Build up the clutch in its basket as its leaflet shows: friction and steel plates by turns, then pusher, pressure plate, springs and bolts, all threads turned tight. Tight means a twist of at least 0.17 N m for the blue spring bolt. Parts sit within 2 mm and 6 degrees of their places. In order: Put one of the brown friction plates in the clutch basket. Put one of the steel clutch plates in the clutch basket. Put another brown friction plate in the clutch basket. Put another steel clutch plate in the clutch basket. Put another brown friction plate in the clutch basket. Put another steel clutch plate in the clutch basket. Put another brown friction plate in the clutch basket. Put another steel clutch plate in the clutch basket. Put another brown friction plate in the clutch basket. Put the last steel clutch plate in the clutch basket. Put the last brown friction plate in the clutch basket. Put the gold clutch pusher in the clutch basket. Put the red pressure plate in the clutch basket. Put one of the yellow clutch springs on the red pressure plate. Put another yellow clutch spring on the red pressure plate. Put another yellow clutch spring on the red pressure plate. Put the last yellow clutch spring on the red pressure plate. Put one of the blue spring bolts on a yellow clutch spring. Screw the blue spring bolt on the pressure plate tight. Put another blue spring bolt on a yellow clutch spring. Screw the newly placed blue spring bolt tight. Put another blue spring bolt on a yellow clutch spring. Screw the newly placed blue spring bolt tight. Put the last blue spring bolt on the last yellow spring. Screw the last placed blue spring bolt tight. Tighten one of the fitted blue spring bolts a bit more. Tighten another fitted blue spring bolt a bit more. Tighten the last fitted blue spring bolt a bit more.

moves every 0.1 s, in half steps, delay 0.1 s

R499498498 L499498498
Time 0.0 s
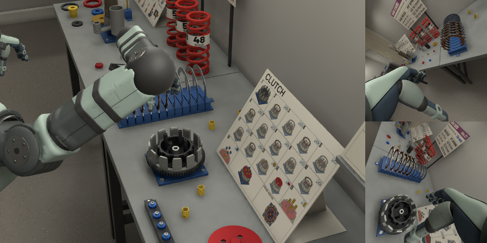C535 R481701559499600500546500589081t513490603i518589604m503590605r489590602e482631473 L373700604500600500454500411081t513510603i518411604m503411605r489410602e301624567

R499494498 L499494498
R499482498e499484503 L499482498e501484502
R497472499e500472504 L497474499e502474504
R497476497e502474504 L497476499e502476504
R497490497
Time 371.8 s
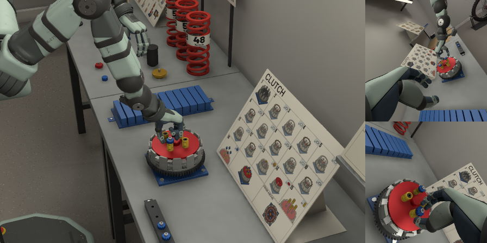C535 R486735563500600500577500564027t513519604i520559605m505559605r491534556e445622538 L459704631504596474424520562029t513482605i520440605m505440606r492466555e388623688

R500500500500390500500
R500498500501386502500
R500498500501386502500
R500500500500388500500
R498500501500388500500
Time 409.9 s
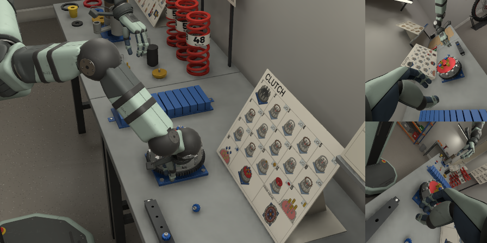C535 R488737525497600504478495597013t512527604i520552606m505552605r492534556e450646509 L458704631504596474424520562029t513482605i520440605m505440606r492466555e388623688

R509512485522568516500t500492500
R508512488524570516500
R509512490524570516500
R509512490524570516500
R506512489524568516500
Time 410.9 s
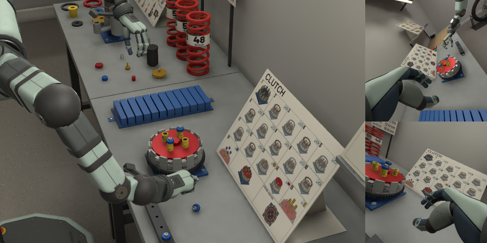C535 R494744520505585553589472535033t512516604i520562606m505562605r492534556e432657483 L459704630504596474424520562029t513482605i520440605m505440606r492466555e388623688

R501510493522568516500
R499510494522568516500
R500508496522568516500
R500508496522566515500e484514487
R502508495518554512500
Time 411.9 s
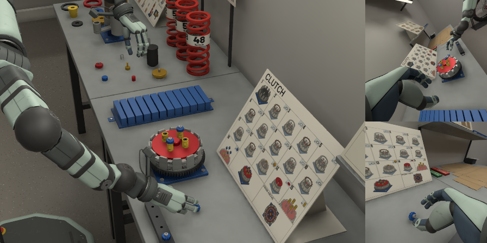C535 R499753516544571556579500438034t512516604i520562606m505562605r492534556e422668476 L459704631504596474424520562029t513482605i520440605m505440606r492466555e388623688

hold
hold
hold
hold
hold
R497496497
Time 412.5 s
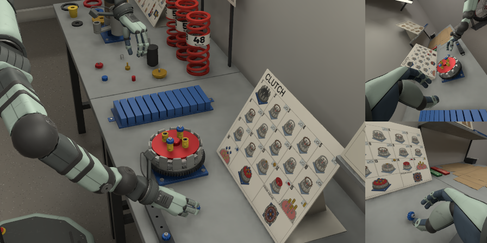C535 R499753516544571556579500438034t512516604i520562606m505562605r492534556e421669475 L459704631504596474424520562029t513482605i520440605m505440606r492466555e388623688

hold
hold
hold
R507510510500496500500e451568482
R514522518500492500500e419624478
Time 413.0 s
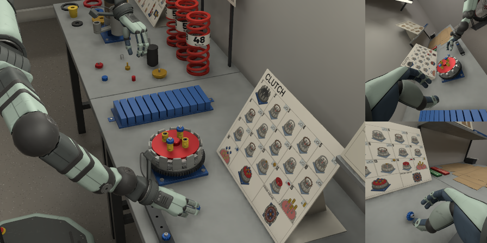C535 R499753515543571556579500438034t512516604i520562606m505562605r492534556e422668475 L459704630504596474424520562029t513482605i520440605m505440606r492466555e388623688

R515526520
R513526520500496500500
R514522522499496498500
R510520518t500502500i500497500m500498500
R505512511500500500500t500506500i500493500m500495500
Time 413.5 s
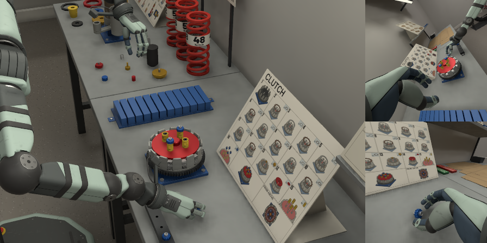C535 R504761520541571558582500442034t512516604i520562606m505562605r492534556e409694475 L459704630504596474424520562029t513482605i520440605m505440606r492466555e388623688

Rt500509500m500492500
Rt500510500i500493499m500495500
Rt500504500i500494499m500495500
Rt500499500i500497500m500499500
Rt501502499i499498500m500497499r500500499
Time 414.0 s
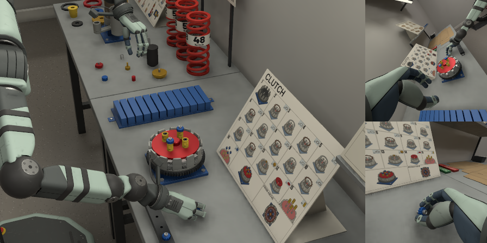C535 R504762521541571558582500442017t512525605i520553605m505556606r492534556e409697476 L459704630504596474424520562029t513482605i520440605m505440606r492466555e388623688

Rt501508498i499498499m500496498r500500497
Rt501508498
Rt500508498i500497499m500496499
Rr500500498
Rr500500498
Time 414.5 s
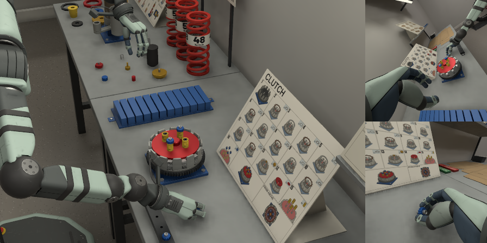C535 R504762521541571558582500442016t513525604i520552605m505555605r492534553e409697476 L459704630504596474424520562029t513482605i520440605m505440606r492466555e388623688

Rm500495498r500500498
Ri499497499r500500498
R498490501t501508498r500500498
R498480501i499496499r500500498
R496476502r500501498
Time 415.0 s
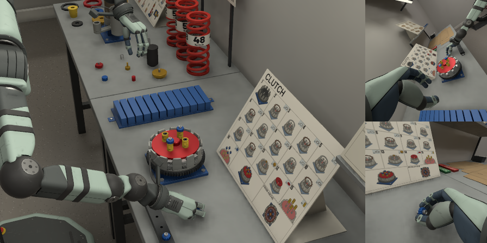C535 R505762521541571558582500442015t513525604i520552605m505554605r492534550e409697476 L459704630504596474424520562029t513482605i520440605m505440606r492466555e388623688

R496476502
R497468499t500509497r500501499
R497460499500498500500m500495498r500501499
R499456503498490501500
R499458507496476502500m500494498r500501499
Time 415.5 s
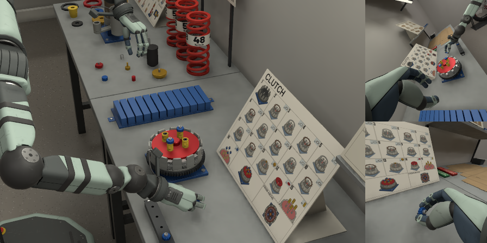C535 R504754521540571558582500443015t512525604i520552605m505554605r492535548e412687473 L459704630504596474424520562029t513482605i520440605m505440606r492466555e388623688

R500464515493448503500t500509498
R501470523487422506500t501510498e563412525
R501470528484410503500e566434537
R499470533485404500500
R498468540484402498500
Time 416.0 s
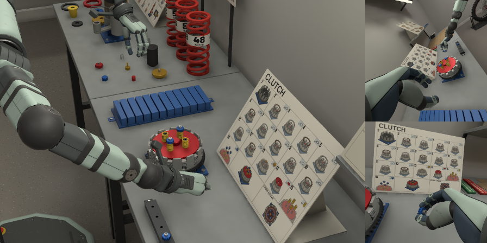C535 R504745526504578563600499495015t512525604i520552605m505554605r492536547e426664478 L459704630504596474424520562029t513482605i520440605m505440606r492466555e388623688

R496468547485402496500
R497474543485404491500
R496480537486404488500
R494480535491404489500
R492480536493404488500
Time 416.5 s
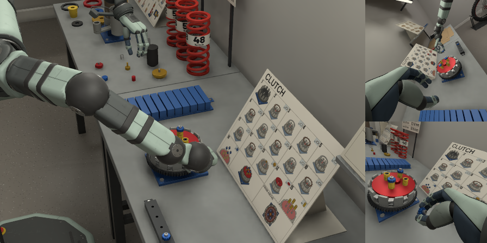C535 R503739536462587531563500578015t512525604i520552605m505554605r492536547e447658498 L459704631504596474424520562029t513482605i520440605m505440606r492466555e388623688

R490482537495404485500
R489480540499404483500
R486480539502404484500e528518579
R486482539504404483500e523504579
R487482536506404484500e518504577
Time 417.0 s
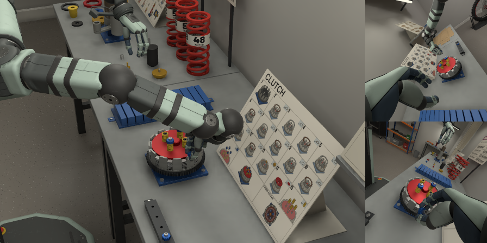C535 R501735545466594491474500597015t512525604i520552605m505554605r492536547e459664520 L459704630504596474424520562029t513482605i520440605m505440606r492466555e388623688

R486482532510404487500
R487484530513404490500
R489486529514404492500
R486486534515404494500e502492565
R486484539515404495500e497472569
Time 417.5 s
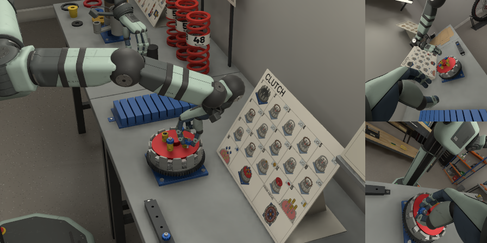C535 R499731554493598482407500536015t512525604i520552605m505554605r492536547e462664538 L459704631504596474424520562029t513482605i520440605m505440606r492466555e388623688

R487486540517404499500e493474570
R489490540517406504500e491488565
R492496532513412505500e490498557
R492502521511426506500e492504551
R493510514507454506500
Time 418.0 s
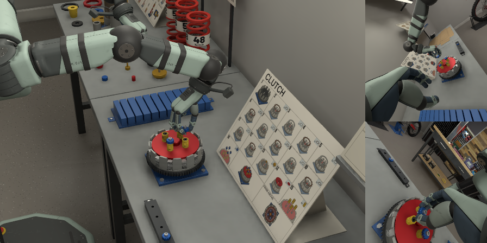C535 R498729565502600497414500449015t512525604i520552605m505554605r492536547e460658556 L458704631504596474424520562029t513482605i520440605m505440606r492466555e388623688

R494516511503482503500t500510497
R496512506500496500500
hold
hold
hold
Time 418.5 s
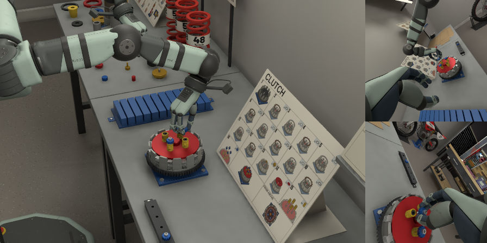C535 R497731568500600500427500431015t512526604i520552605m505555605r492536547e459660561 L459704631504596474424520562029t513482605i520440605m505440606r492466555e388623688

R497500497502500499500
hold
R498506496
R502510495
R500514496
R497516497
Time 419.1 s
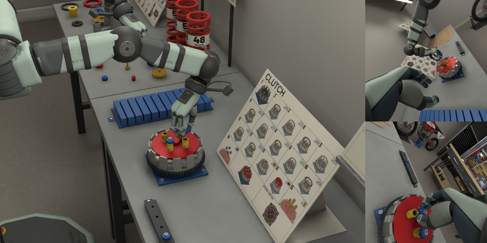C535 R498733567500600500427500431015t512526604i520552605m505555605r492536547e459662560 L459704631504596474424520562029t513482605i520440605m505440606r492466555e388623688

R496518500
R497516499
hold
R496502500
hold
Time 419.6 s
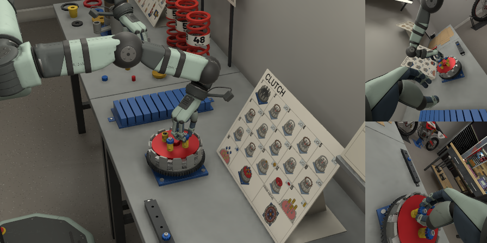C535 R498737567500600500427500431015t512526604i520553605m505554605r492536547e459665560 L458704631504596474424520562029t513482605i520440605m505440606r492466555e388623688

hold
R496502500500548500500t500511496i499494498m500494498
R496504502500596500500t500513496i499493498m500493498
R497504499502612499500t501513496
R497502499502614499500m499492497
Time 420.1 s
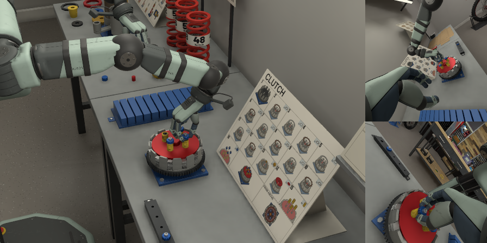C535 R498737567500600500404500471014t512526604i521552605m506554605r492536547e461664555 L458704631504596474425520562029t513482605i520440605m505440606r492466555e388623688

R496502502500614500500
R498502501500614500500
R498502501502614499500
R498502501502616499500
R498502501502616499500
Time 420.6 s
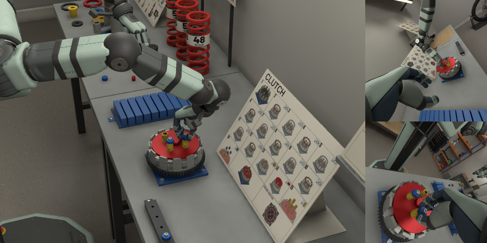C535 R497737567500600500430500571014t512526604i521552605m505554605r492536547e460654535 L458704631504596474424520562029t513482605i520440605m505440606r492466555e388623688

R498502501502614499500
R498502501500614500500
R498502501500616500500
R497502499500616500500e471466463
R497502499500614500500
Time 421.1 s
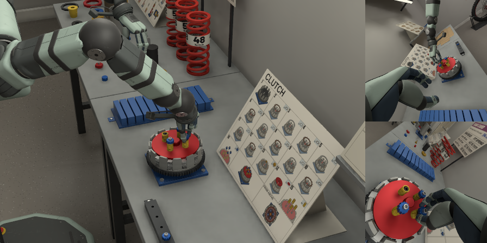C535 R497737567500600500531500595014t512526604i521552605m505553605r492536547e452638520 L458704631504596474424520562029t513482605i520440605m505440606r492466555e388623688

R499502498499610498500
R498502496499606498500
R498502496499600498500
R498502496500594500500
R498502496500592500500
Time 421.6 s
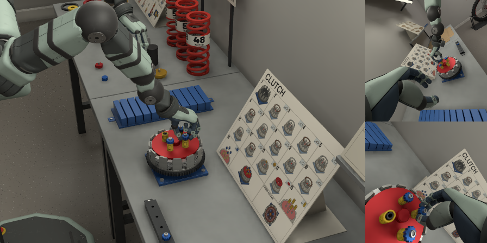C535 R497737568500600501599500516014t512526604i521552605m504553605r492536547e450630531 L458704631504596474424520562029t513482605i520440605m505440606r492466555e388623688

R498502496497594499500
R498500496497596499500t502514496i498493498m500494498
R498500496499604498500
R498500496499612498500e513550580
R498500496500614500500
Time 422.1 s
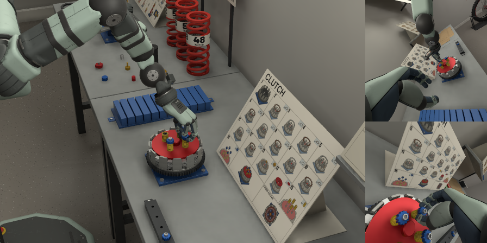C535 R497737568500600501578500437014t512526604i520552605m505553605r492536547e452634553 L458704631504596474424520562029t513482605i520440605m505440606r492466555e388623688

R498502494500614500500t501513496e505560576
R496502495498612501500e492558586
R496500495498608501500t501512496i499495498m500496498
R498500494500600500500t501512497e499596559
R497502497502590499500e493588549
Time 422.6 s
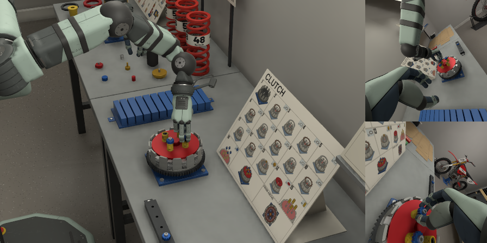C535 R498737568500600500482500402015t512525604i520551605m504553605r492536547e453650572 L459704631504596474424520562029t513482605i520440605m505440606r492466555e388623688

R497502499501586497500t502515496e494576531
R497500499502594499500i499494498m500494498
R497500499503606501500e523554462
R497502497501612502500i498492498e533520436
R496502495501602502500t501509497i498494498m500495498e532506432
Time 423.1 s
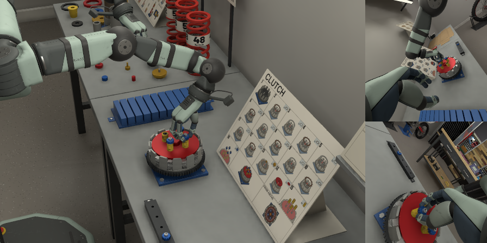C535 R498737568501600500410501457014t513527604i521553605m504554605r492536547e454668575 L458703631504596474425520562029t513482605i520440605m505440606r492466555e387623688

R497498497501558502500t500503499i500498499m500499499
R497498499500518500500t499500500i500501500m500501500
R497496499t500499500
Ri500501500m500501500
R497496499t500499500i500501500m500501500
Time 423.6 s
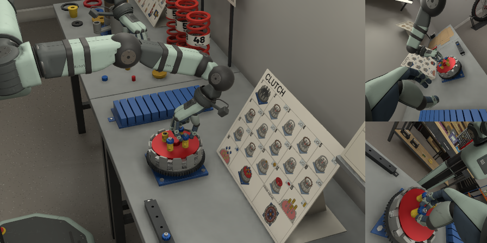C535 R498737567500600500400500493018t512525604i521555605m504556605r492536547e458669566 L458704631504596474424520562029t513482605i520440605m505440606r492466555e388623688

R497494499502488499500t500497500i500503500m500503500
R496490500502446499500t500495500i499505500m500504500r500499503
R496488500500406500500r500498505
R496490500497390499500m501501500r500498506
R496494500499388498500r500499505
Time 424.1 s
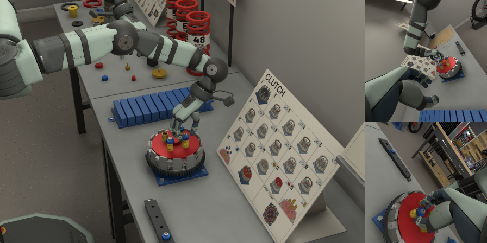C535 R498735568500600500422500438027t512520604i520560605m505560605r492534551e453659575 L459704631504596474424520562029t513482605i520440605m505440606r492466555e388623688

R495498498500388500500t501499500r500500504
R497498497498386501500
R498498496497388499500e456430524
R497498497499388498500e464432502
R497498497500388500500e479440481
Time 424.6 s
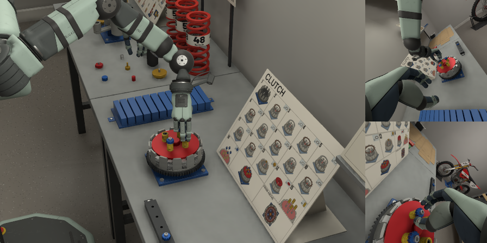C535 R497735567500600500519500402028t513519604i520560605m505560605r492534555e443638580 L458704631504596474424520562029t513482605i520440605m505440606r492466555e388623688

R499498498500388500500e489448465
R499498498500388500500e496454456
R499500498500388500500
R498498496500394500500
R497498499502400499500
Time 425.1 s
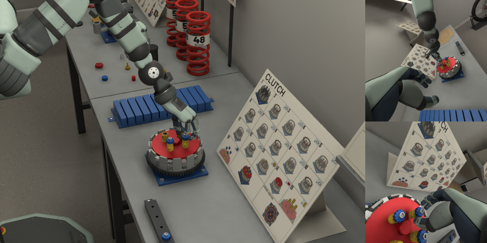C535 R497735568499600500592501460028t513519604i520560605m505559605r492534555e441627571 L458704631504596474424520562029t513482605i520440605m505440606r492466555e388623688

R499500498502404499500
R500500496500406500500
R502500495500404500500
R503498497500400500500
R501498497502396499500
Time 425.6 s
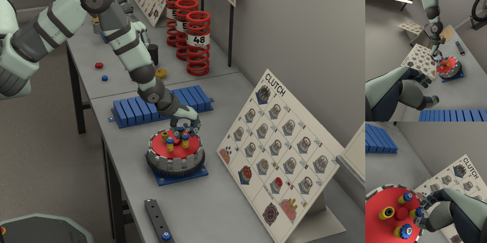C535 R497735567500600500587500550028t513519604i520560605m505559605r492534555e446623549 L459704631504596474424520562029t513482605i520440605m505440606r492466555e388623688

R501500497503390501500
R501500497501388502500
R499500498500386500500
R499500498500386500500
R500498500500388500500
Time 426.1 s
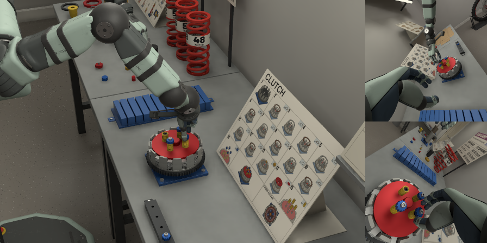C535 R497735567500600501488499599028t513519604i520560605m505559605r492534555e456640537 L459704631504596474424520562029t513482605i520440605m505440606r492466555e388623688

R499498503500388500500
R496500502498390501500
R497500497497392499500e519604505
R498498494499392498500
R496498500498390501500e504554555
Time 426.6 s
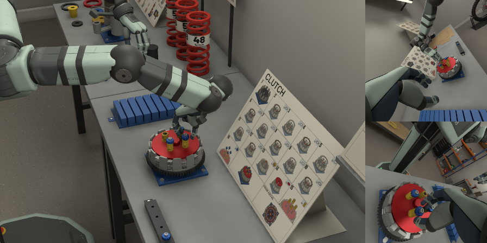C535 R498735567501600501411500546028t513519604i520560605m505559605r492534555e462662537 L459704631504596474424520562029t513482605i520440605m505440606r492466555e388623688

R494502502498388501500e499520572
R493504505498386501500t500501500i500498500m500498500e496494580
R495504504499388498500t500504500i500495500m500495500e489488576
R496502502499400498500i500495500m500495500
R495502498497440499500t500504500i500495500m500495500
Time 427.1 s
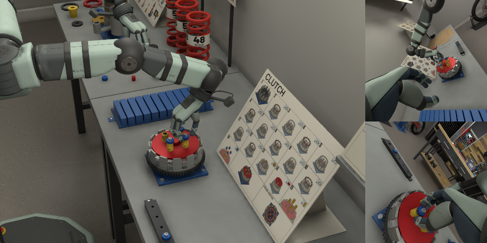C535 R498736568500600501417501444023t513521604i520557605m505557605r492534555e461666555 L459704631504596474424520562029t513482605i520440605m505440606r492466555e388623688

Rt500504500i500499500m499500500
Rm500501500
R499498498t500499500i499498500m500498500
R497498499t500505499i499495499m500495499r500500499
Rt501511497i499492498m500492497r500500497
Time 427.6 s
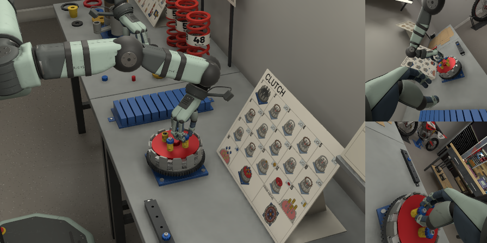C535 R498737567500600500427500431019t513524604i520555606m505555606r492534555e460667559 L459704631504596474424520562029t513482605i520440605m505440606r492466555e388623688

Rt501514495i499491497m500491496
R497498499502502499500t501513496e500494504
Rt501513496i499491498m500491497r500500498e501492506
R497498499500512500500r500500498
R497498499500554500500r500500498
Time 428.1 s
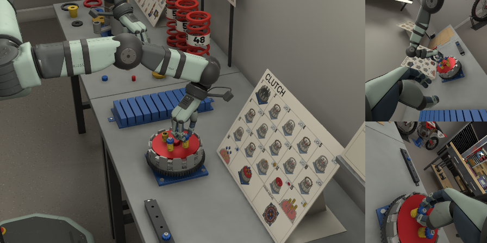C535 R498737567500600500424500435015t513526604i521553606m506554605r492534551e460666559 L458703631504596474424520562029t513482605i520440605m505440606r492466555e388623688

R497498499500596500500
R498498496500610500500i498492497m499492497r500500498
R497498497500612500500t502511496
R497498499502612499500t503511497i498493498m499493497r500501498
R497498499502612499500t503510497i498494498r500501498
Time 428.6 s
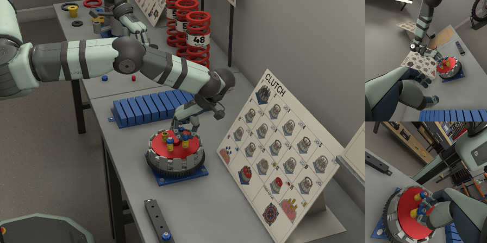C535 R498737567500600500402500519015t512526604i521553605m505553605r492534549e462662546 L459704631504596474424520562029t513482605i520440605m505440606r492466555e388623688

R497498499500612500500t502513496i498493497m500493497
R497500499500612500500i498492497r500501499
R497498497499612498500t502514496
R497498497499612498500
R497500499500612500500
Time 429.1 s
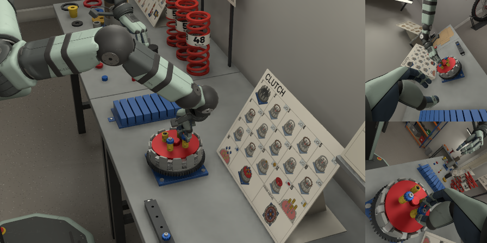C535 R497737567500600500471500596015t513526604i520553605m505553605r492536547e457645528 L459704631504596474424520562029t513482605i520440605m505440606r492466555e388623688

R497498499500612500500
R496498500499612498500
R496500500499612498500
R496500500499606498500
R497498499499602498500
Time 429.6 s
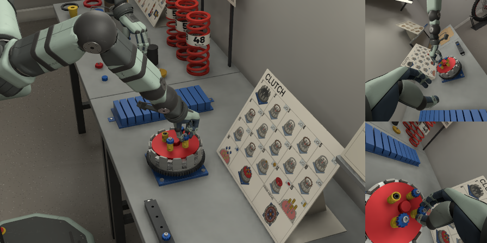C535 R497737567500600500571500571015t513526604i520553605m505553605r492536547e449633519 L459704631504596474424520562029t513482605i520440605m505440606r492466555e388623688

R497498499499598498500
R497498499499592498500
R497498499500592500500
R500498500500596500500
R500496500499600498500
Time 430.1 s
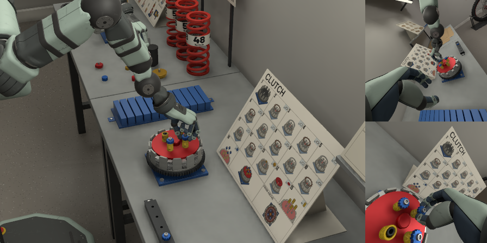C535 R497737567499600501599501487015t514526604i520554605m505553605r492536547e450629540 L459704631504596474424520562029t513482605i520440605m505440606r492466555e388623688

R499496498499606498500
R501496497499612498500
R501496497499614498500
R498498496499612498500
R498498496500610500500e500566565
